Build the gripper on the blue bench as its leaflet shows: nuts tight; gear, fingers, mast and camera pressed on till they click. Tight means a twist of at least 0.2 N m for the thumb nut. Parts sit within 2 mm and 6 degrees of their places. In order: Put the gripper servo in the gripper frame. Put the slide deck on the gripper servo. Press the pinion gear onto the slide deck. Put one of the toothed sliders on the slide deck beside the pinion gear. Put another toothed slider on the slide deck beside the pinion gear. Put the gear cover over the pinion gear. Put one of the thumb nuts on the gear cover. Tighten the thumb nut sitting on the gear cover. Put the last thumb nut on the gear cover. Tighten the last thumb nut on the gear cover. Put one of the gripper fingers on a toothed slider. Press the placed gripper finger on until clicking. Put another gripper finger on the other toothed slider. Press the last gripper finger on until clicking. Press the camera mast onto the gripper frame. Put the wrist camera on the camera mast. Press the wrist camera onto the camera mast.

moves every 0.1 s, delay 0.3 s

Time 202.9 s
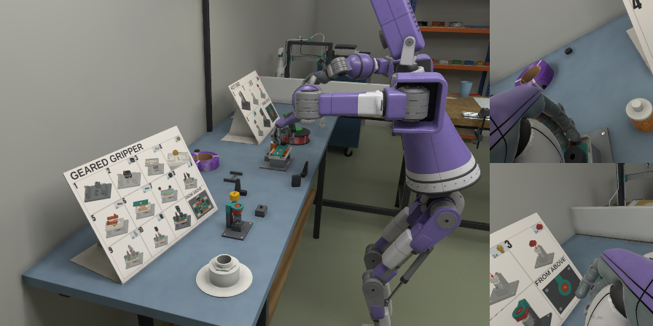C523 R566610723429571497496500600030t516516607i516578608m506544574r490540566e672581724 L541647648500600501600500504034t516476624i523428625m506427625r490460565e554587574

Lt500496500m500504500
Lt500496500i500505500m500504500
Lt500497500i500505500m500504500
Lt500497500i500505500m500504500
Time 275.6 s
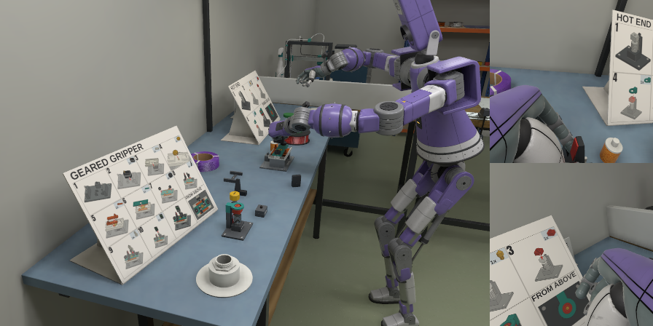C523 R568609750435571473462500592030t516516607i516578608m506544574r490540566e667581787 L538638639521570568595500470005t515468624i516441625m507455563r490457556e620599574

L500504499500497501500
L500504500
L501503500
L500502500
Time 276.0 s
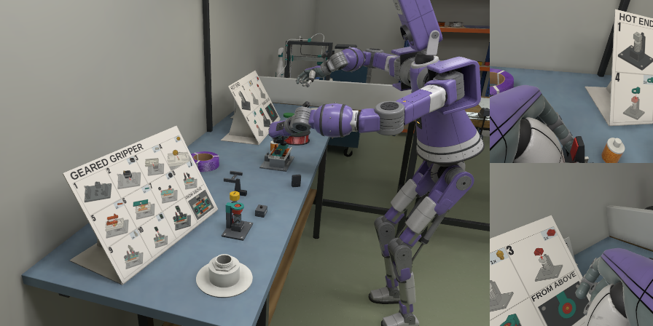C523 R568609750435571473462500592030t516516607i516578608m506544574r490540566e667581787 L538638638520571568596500472005t515468624i516441625m507455563r490457556e621599573

hold
hold
hold
L500501501
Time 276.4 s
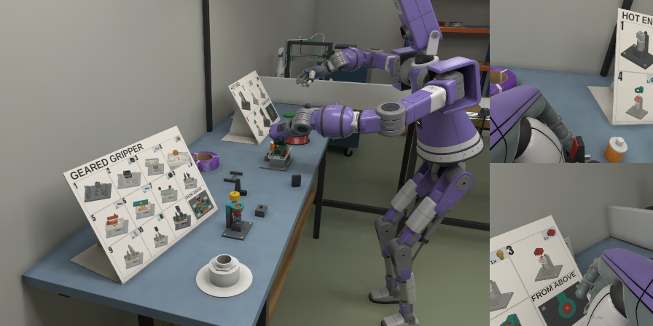C523 R568609750435571473462500592030t516516607i516578608m506544574r490540566e667581787 L538640638518571568597501474005t515468624i516441625m507455563r490457556e621599572

L500502501
L500504500500499501500
L500505500
L500506500
L500507500
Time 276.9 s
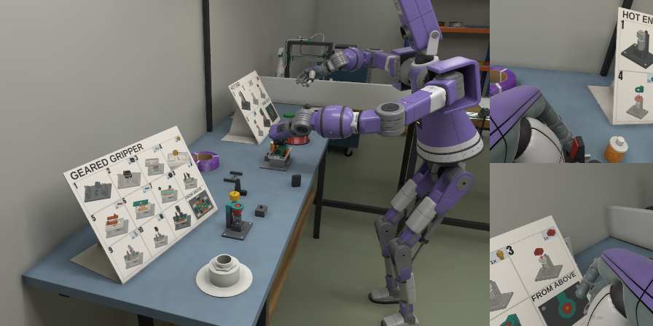C523 R568609750435571473462500592030t516516607i516578608m506544574r490540566e667581787 L537641639518571568597501474005t515468624i516441625m507455563r490457556e621600573

L499506500
L499505500t502486496i500507497
hold
hold
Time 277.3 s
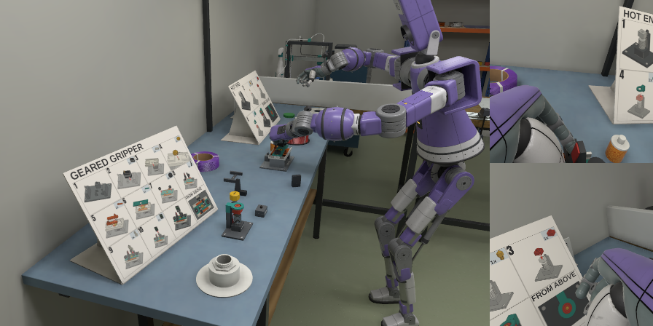C523 R568609750435571473462500592030t516516607i516578608m506544574r490540566e667581787 L538642638516571569597502475006t515471625i517444625m507455562r490457556e622601572

hold
L499502500t503485496i500505499
L499499500
L499496500e499494498
L500494500500500500500e500493497
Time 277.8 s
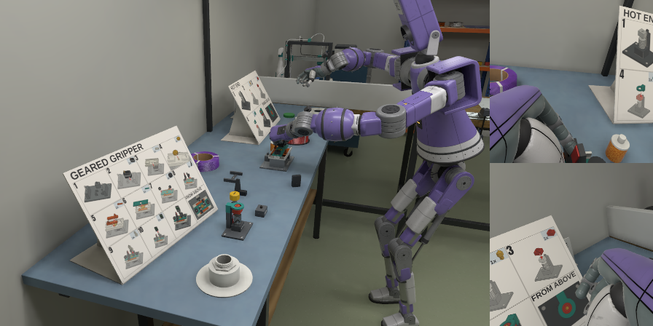C523 R568609750435571473462500592030t516516607i516578608m506544574r490540566e667581787 L538642638516571569597502475007t515471625i516444624m507455563r490457556e622601573

L500494499t502486496i501508497
L500494499
Lt501489497i502512496
hold
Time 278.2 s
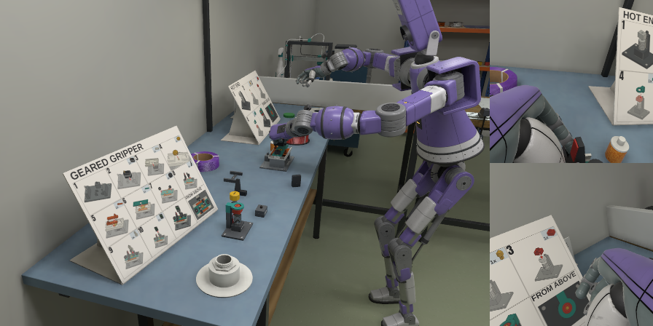C523 R568610750435571473462500592030t516516607i516578608m506544574r490540566e667582787 L538641638517571568597502475005t516468624i516441626m507455563r490457556e622599572

hold
L500500500500501501500
L500499501500503502500
L501500501500504503500
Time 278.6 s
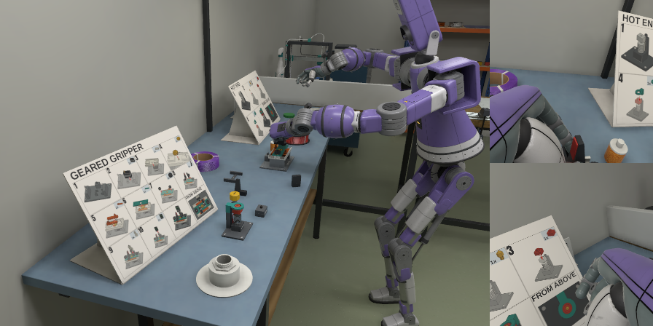C523 R568609750435571473462500592030t516516607i516578608m506544574r490540566e667581787 L538639638516571569597502475005t517468624i516441625m507455563r490457556e622599571

L501501500499504503500
L500502499
L500502500500501501500
hold
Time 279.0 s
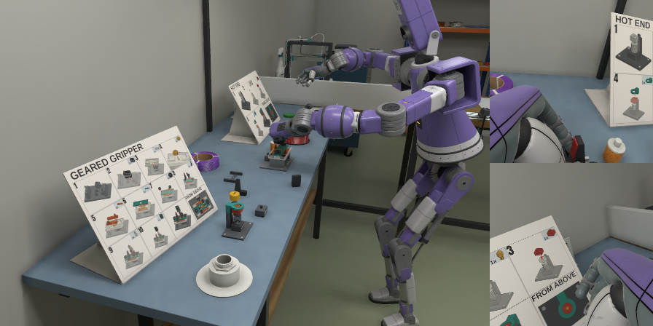C523 R568609750435571473462500592030t516516607i516578608m506544574r490540566e667581787 L538639638517572568595505471005t517468624i516441625m507455563r490457556e622599572

hold
hold
L499500500500500499500t500489497
L499501500
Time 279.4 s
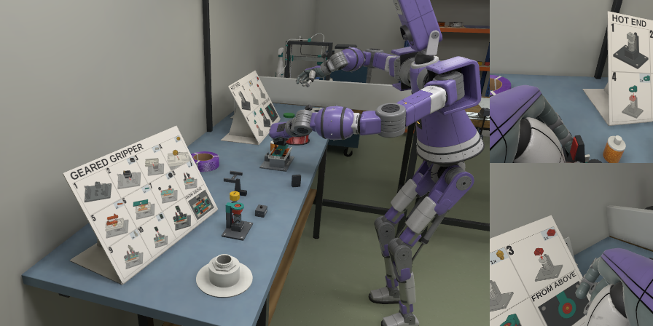C523 R568609750435571473462500592030t516516607i516578608m506544574r490540566e667581787 L538640638517572567595506469005t517468624i516441625m507455562r490457556e622600572

L499501500499501499500
L500502500499501499500
L500502500
hold
L500501500
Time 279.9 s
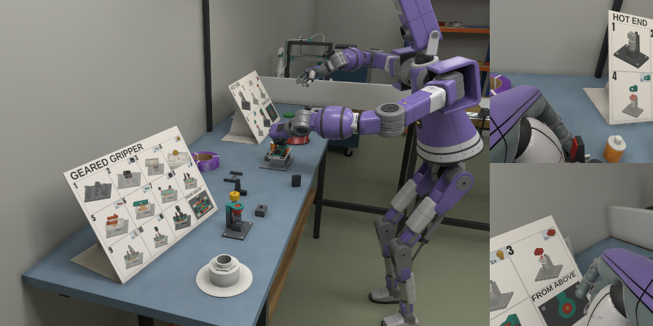C523 R568609750435571473462500592030t516516607i516578608m506544574r490540566e667581787 L538640638518572567595505469005t516468624i516441625m507455563r490457556e621600573

L501501501
hold
L500501501
hold
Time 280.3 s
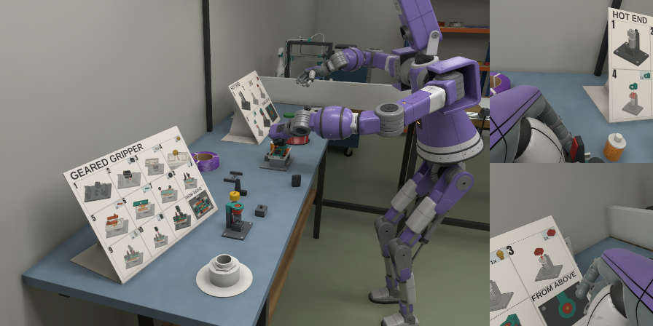C523 R568609750435571473462500592030t516516607i516578608m506544574r490540566e667581787 L538641638519572566595504468005t516468624i516441625m507455563r490457556e621600574

L499501500
hold
L499501499
L500502499
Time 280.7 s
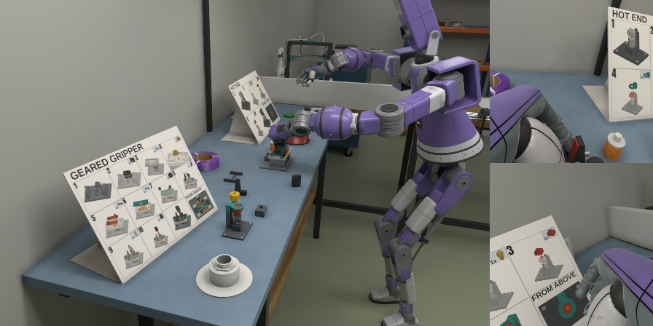C523 R568609750435571473462500592030t516516607i516578608m506544574r490540566e667581787 L538641639519572566595504468005t516468624i516441625m507455562r490457556e621600574

L500503500t499489497
L500503500
L500503500
hold
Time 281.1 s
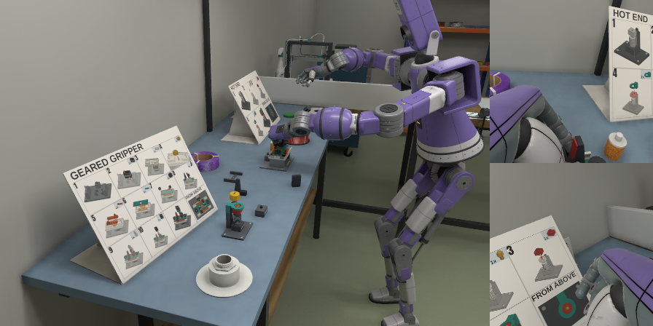C523 R568609750435571473462500592030t516516607i516578608m506544574r490540566e667581787 L538642638519572566595504468005t516468624i516441625m507455562r490457556e621601574

L500501500
hold
hold
Lt500494498i501506498
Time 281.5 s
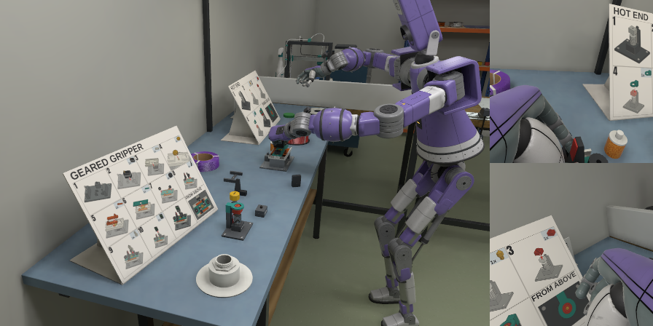C523 R568609750435571473462500592030t516516607i516578608m506544574r490540566e667581787 L538643638519572566595504468005t515468624i516441625m507455562r490457556e621601574

Lt500499500i500499500
Lt500501500
Lt500501500i500499500
Lt500502500i500498500
Lt500502500i499497500
Lt500508500i499491500m500501504r500502504
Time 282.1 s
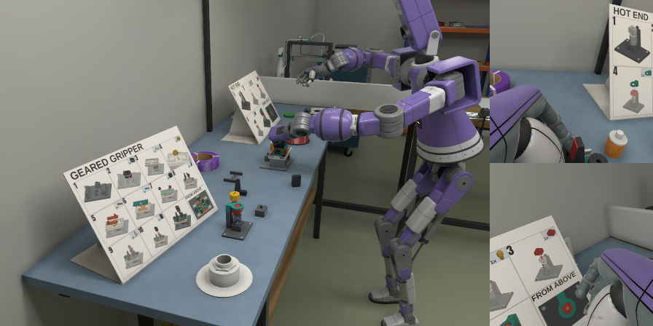C523 R568609750435571473462500592030t516516607i516578608m506544574r490540566e667581787 L538643638519572566595504468007t515470624i516440626m507455563r490457556e621601574

Lr500501505
Lt500504500i500494500m500501507r500501505
Lm500500505r500501505
Lr500501504
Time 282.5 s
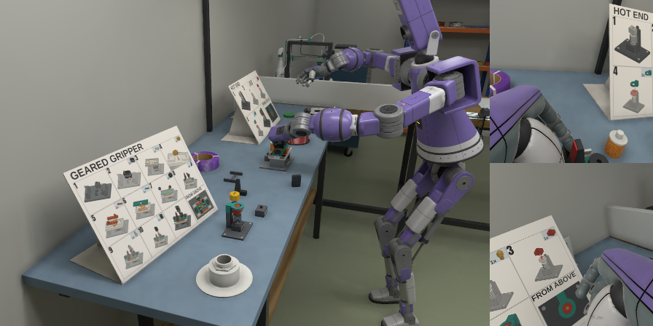C523 R568609750435571473462500592030t516516607i516578608m506544574r490540566e667581787 L538643638519572566595504468013t515473625i515435626m507456564r490457557e621601574

Lm499500502r500501503
Lm499500502r500501502
Lm500500502
L500500500499500500500m500500502
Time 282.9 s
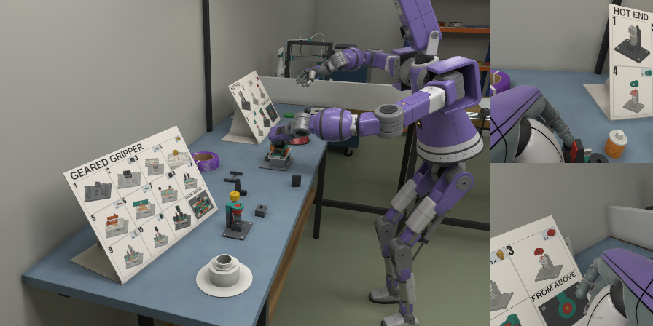C523 R568609750435571473462500592030t516516607i516578608m506544574r490540566e667581787 L538643638519572566595504468020t515478624i515429626m507457570r490459563e621601574

L500500501496499500500m500500502
L501498502492499501500
L501497503488499503500
L502497503486500503500
L502497504485500503500e495474500
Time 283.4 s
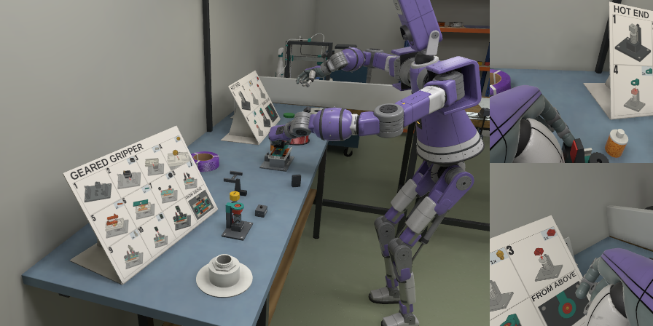C523 R568609750435571473462500592030t516516607i516578608m506544574r490540566e667581787 L538643638519574565595504469020t515478624i515429626m506457573r490460566e621601574

L501498503486499503500e495476502
L500498502490499502500
L500499501494500501500
hold
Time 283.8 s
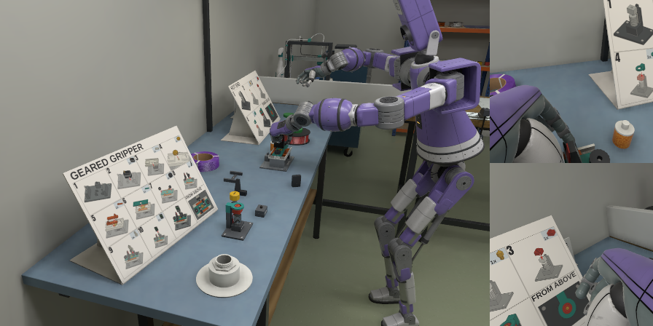C523 R568609750435571473462500592030t516516607i516578608m506544574r490540566e667581787 L538642639515586549595501469020t515478624i515429626m506457574r490460566e619592573

hold
L501500500
L501501501
L501503500
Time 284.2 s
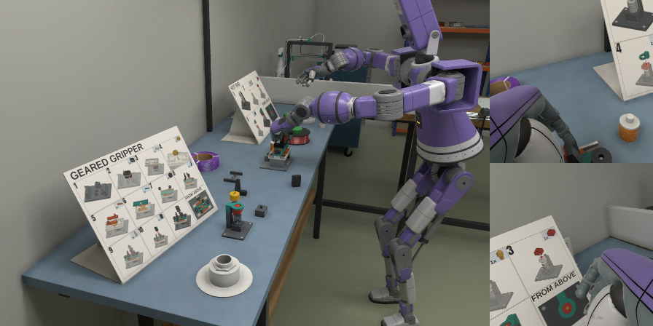C523 R568609750435571473462500592030t516516607i516578608m506544574r490540566e667581787 L538642639513591540595500469020t515478624i515429626m506457574r490460566e618588574

L500504500
L500505500
L500507500
L501509500
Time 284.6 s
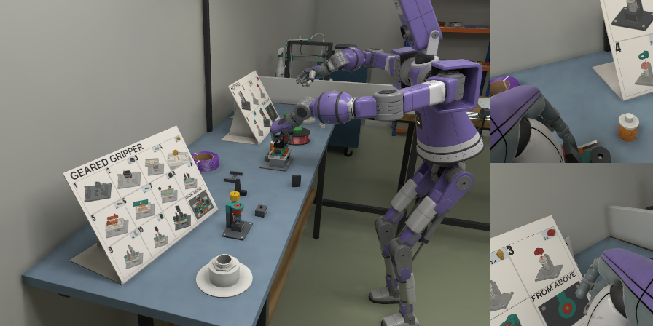C523 R568609750435571473462500592030t516516607i516578608m506544574r490540566e667581787 L538643639513591540595500469020t515478624i515429626m506457574r490460566e618588574

L501511500
L501512500
L502512500
L502512500i498497501
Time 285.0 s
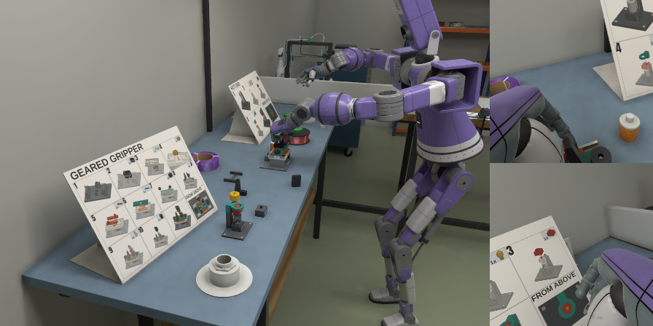C523 R568609750435571473462500592030t516516607i516578608m506544574r490540566e667581787 L538643640512590541595501469019t515478624i516430625m506457574r490460566e618589574

hold
Li498496501
hold
Li498496501
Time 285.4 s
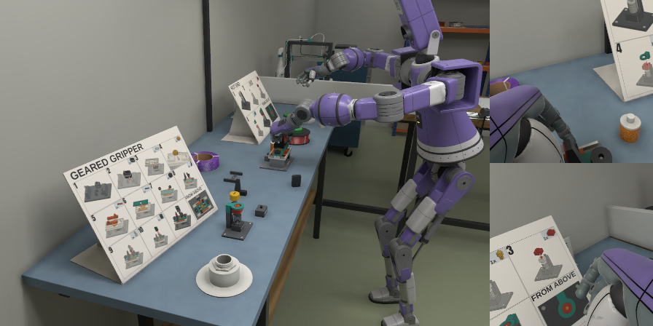C523 R568609750435571473462500592030t516516607i516578608m506544574r490540566e667581787 L538644640511590542595503470018t515478624i516431625m506457574r490460566e618589574

L502509499i498495501
L502506499
L501502499i498495501
L500499499i498495501
L499498498
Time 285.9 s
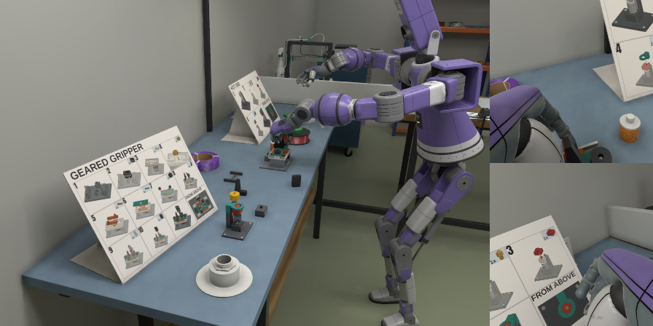C523 R568609750435571473462500592030t516516607i516578608m506544574r490540566e667581787 L538644640511590541595502470019t515478625i515431625m506457574r490460566e618589574

L499498498
Li499500500
L499499500i501503500
Li501503499
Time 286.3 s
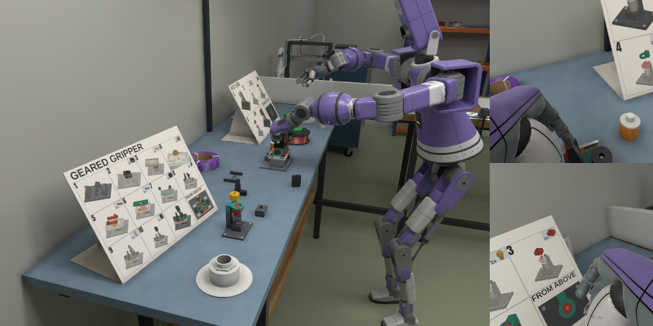C523 R568609750435571473462500592030t516516607i516578608m506544574r490540566e667581787 L538643639513591540595500469021t515478625i514426626m506457574r490460566e618589574

Li501503499
Lt500497500i500506500
Lt500495500i500505500
Lt500495500i500506500
Lt500495500i500507500
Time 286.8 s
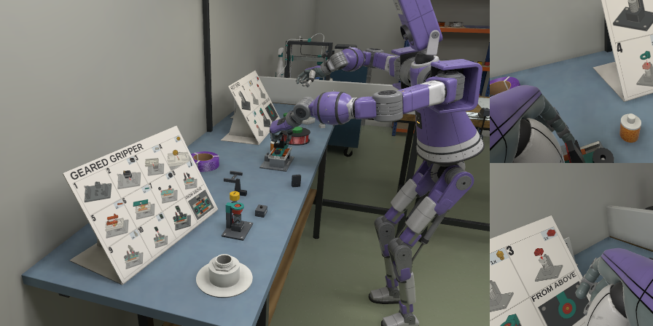C523 R568609750435571473462500592030t516516607i516578608m506544574r490540566e667581787 L538642639513591540595500469020t515478624i515429625m506457574r490460566e618588574

Lt500495500
Lt500496500i501506500
Lt500495500i501507500
Lt500501500i501507500
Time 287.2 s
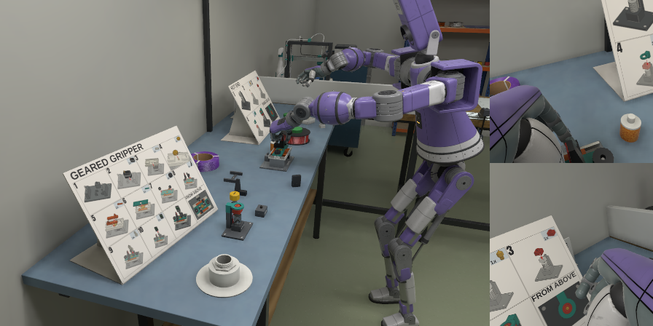C523 R568609750435571473462500592030t516516607i516578608m506544574r490540566e667581787 L538642639513591540595500469011t515472625i515436626m506457574r490460566e618588574

Lt501494498i501506498
Lt501488496i502510495m500500497r500500497
Lt502482494i502512494
Lt501484495i502513495m500500497r500500497
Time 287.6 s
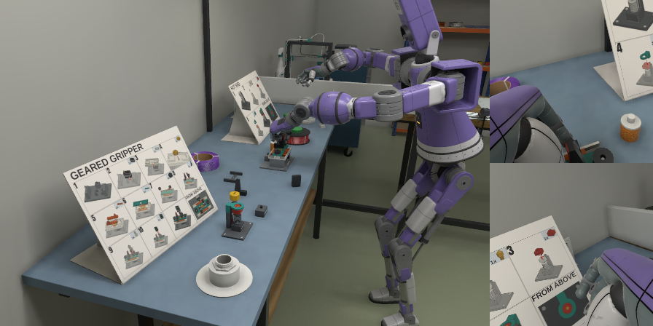C523 R568609750435571473462500592030t516516607i516578608m506544574r490540566e667581787 L538642639513591540595500469006t515470625i516441627m506457574r490460566e618588574

Lm500500497r500500497
Lt501486496i502514495m500500497r500500497
Lm500500497r500500497
hold
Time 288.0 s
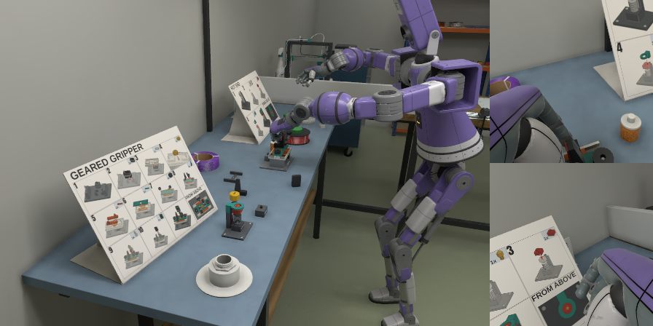C523 R568609750435571473462500592030t516516607i516578608m506544574r490540566e667581787 L538643639513591540595500469004t515468624i516441625m506457571r490460563e618588574

L500499500m500500497r500499497
L500497500
L500496500m500500497
L500495500r500499499
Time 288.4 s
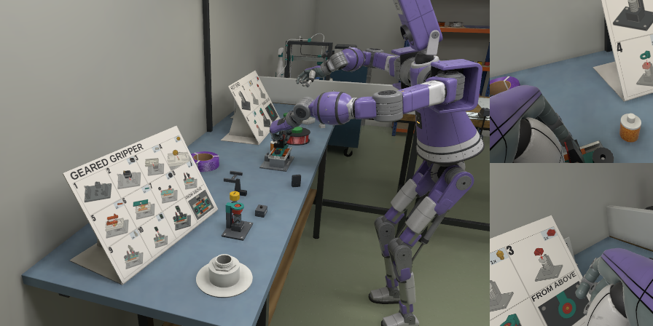C523 R568609750435571473462500592030t516516607i516578608m506544574r490540566e667581787 L538643639513591540595500469004t515468624i516441625m506456567r490460559e618588574

L500495500
Lm500499498r500499499
hold
hold
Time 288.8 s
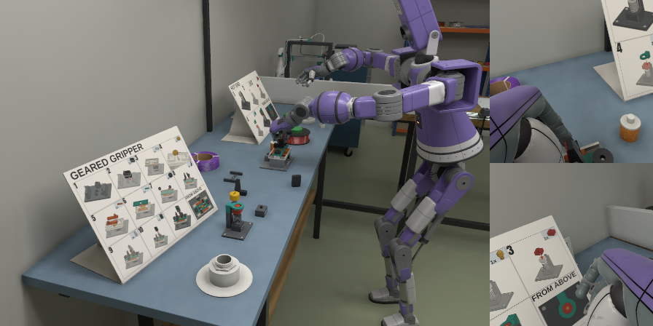C523 R567609750435571473462500592030t516516607i516578608m506544574r490540566e667581787 L538642639513591540595500469004t515467624i516441626m506456564r490458557e618588574

L500497500t501493498i501508497
L501498500t501500500i500499500m500501501
L501499500t500501500
L501501499t501501500i500498500
Lt500502500i499498500
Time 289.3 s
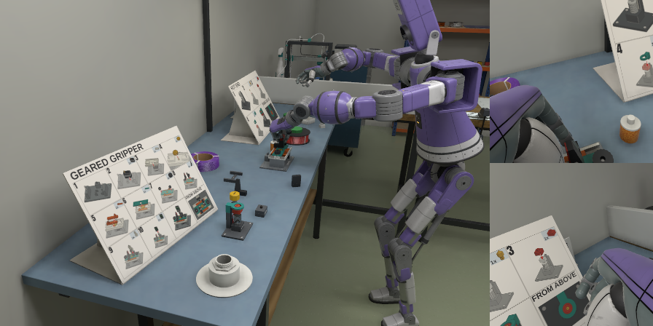C523 R568609750435571473462500592030t516516607i516578608m506544574r490540566e667581787 L538642639513591540595500469005t514468624i516441625m506455562r490458556e618588574

L500500499t500503500i499497500
L499494498t500507500i499492500m500500504r500501504
L499487496t501505500i500493500r500501505
L498480492500499500500t500503500m500502505r500501505e502488495
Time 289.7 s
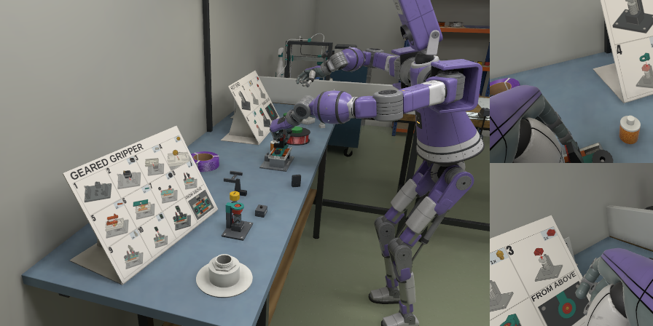C523 R568609750435571473462500592030t516516607i516578608m506544574r490540566e667581787 L538641639513591541595500469008t515470624i515438626m507456563r490458556e618588574

L497477487501497500500m500500506r500501505e503485493
L496484479502492499500r500501505
L496495473503487499500m500499504
L496504467504483499500
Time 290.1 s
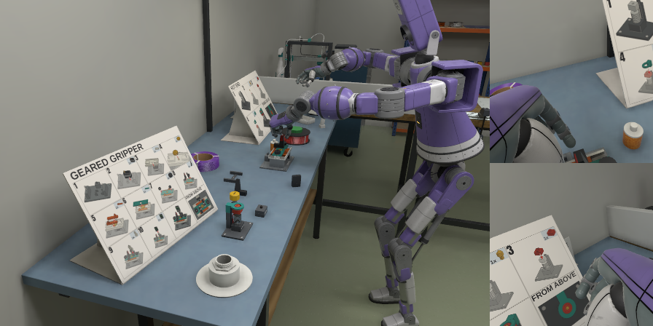C523 R568610750435571473462500592030t516516607i516578608m506544574r490540566e667581787 L537635637512590541596500471017t515476624i515431626m507458569r490459561e619585573

L495508465504481499500
L495510465504481500500
L495511464504481500500
L496511465504481500500e511498487
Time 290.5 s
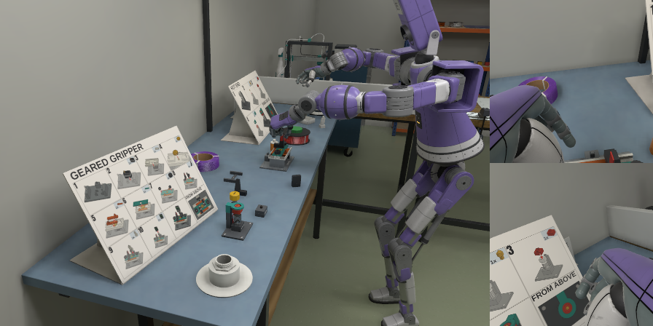C523 R568609750435571473462500592030t516516607i516578608m506544574r490540566e667581787 L535633625504588547600500491018t515476624i515430626m507457574r490460566e623582567

L496511464504480501500e511497488
L495510465504481501500
L495510467504481501500
L496509473503484501500
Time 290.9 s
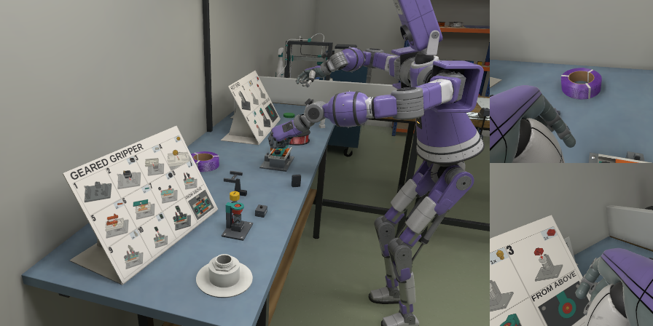C523 R568609750435571473462500592030t516516607i516578608m506544574r490540566e667581787 L532638609490585551598500520018t515476624i515430626m507457574r490460566e628582560

L498506481502489501500
L499503490
L499500497500498500500
hold
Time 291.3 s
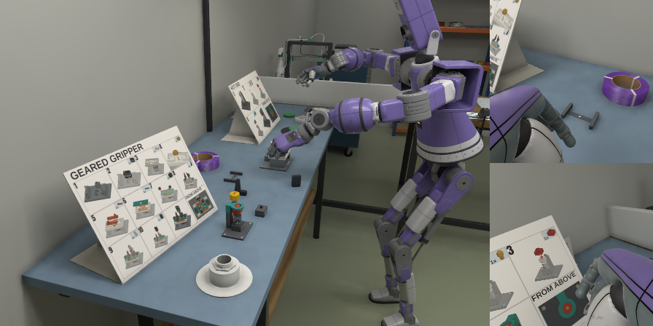C523 R568609750435571473462500592030t516516607i516578608m506544574r490540566e667581787 L530641597476582552590500543018t515476624i515430626m507457574r490460566e632584556

L500500501
hold
B501499500
B509496500
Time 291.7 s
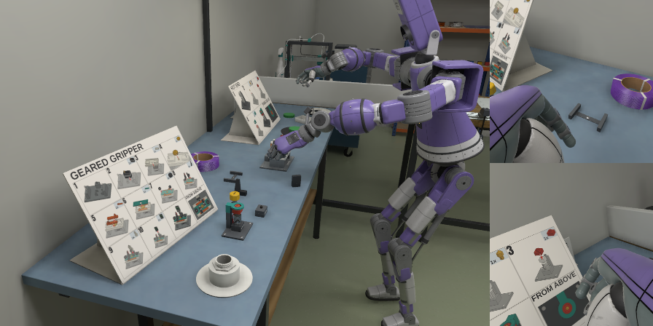C523 R568609750435571473462500592030t516516607i516578608m506544574r490540566e667581787 L530642595474582551589500546018t515476624i515430626m507457574r490460566e633584556

B523492499
B535488499
B539486499
B532488499
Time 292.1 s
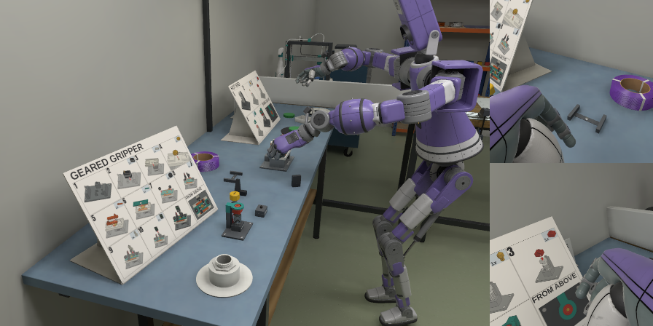C523 R567609750434570473462500592030t516516607i516578608m506544574r490540566e665581788 L529641595474582551589500546018t515476624i515430626m507457574r490460566e631584556

B516494500
hold
hold
hold
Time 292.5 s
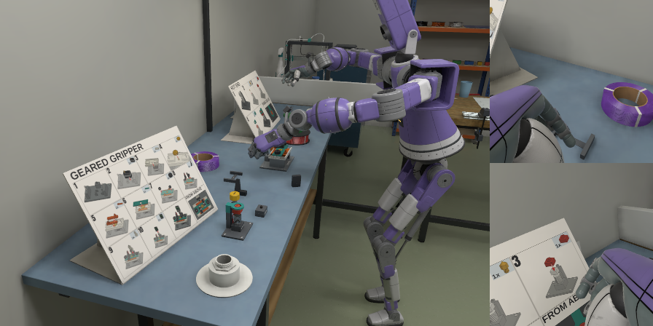C523 R549610757435571473462501593030t516516607i516578608m506544574r490540566e651581792 L511643602475582551589499545018t515476624i515430626m507457574r490460566e616584561

hold
hold
hold
hold
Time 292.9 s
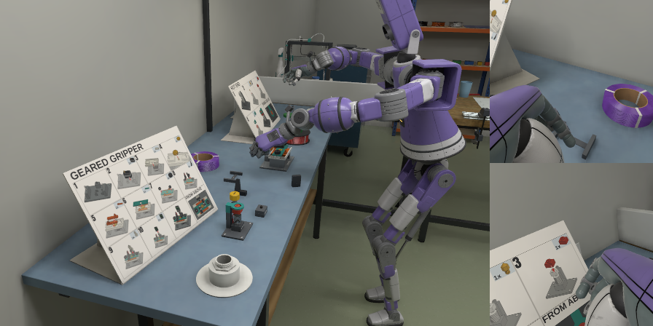C523 R551609756434571473462500593030t516516607i516578608m506544574r490540566e650581793 L513642601474582551589500546018t515476624i515430626m507457574r490460566e616584561

L500501495501497500500
L498504489501494501500
L497507480502489502500
L497509472503484502500
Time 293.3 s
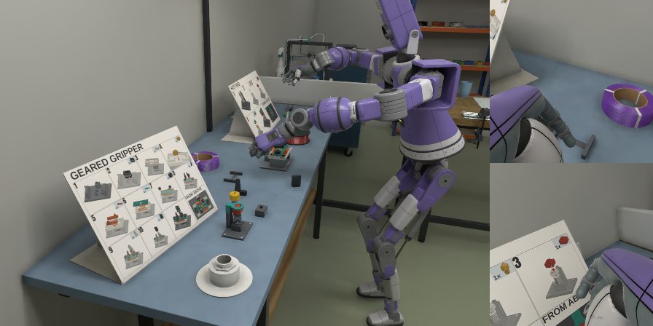C523 R551609756435571473462500593030t516516607i516578608m506544574r490540566e650581793 L513642601474582551589500546018t515476624i515430626m507457574r490460566e615584562

L496509468503482502500
L496510467503482503500
L495510467503481503500
L496510468503481503500e501509501
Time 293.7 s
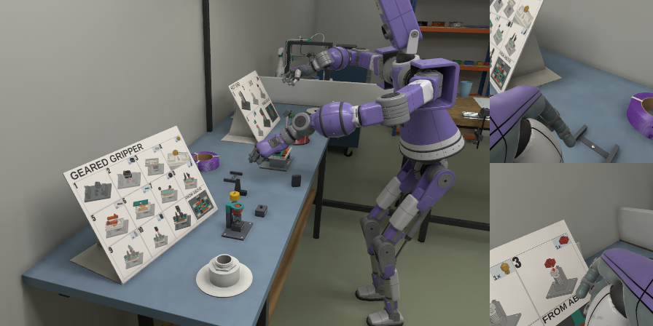C523 R551609756435571473462500592030t516516607i516578608m506544574r490540566e650581793 L511645591463580548579500561018t515476624i515430626m507457574r490460566e617587560

L496510469502481504500e499509502
L495510469502481504500
L495510470502482504500
L496508472501483504500
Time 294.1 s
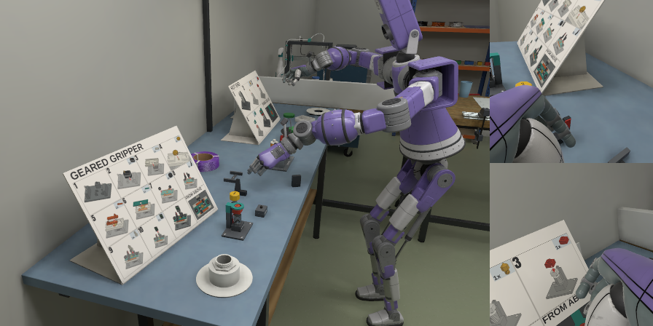C523 R551609756435571473462500593030t516516607i516578608m506544574r490540566e650581793 L509648577447575539559500581018t515476624i515430626m507457574r490460566e619592560

L497508478501487502500
L498505485501491502500
L499503493
hold
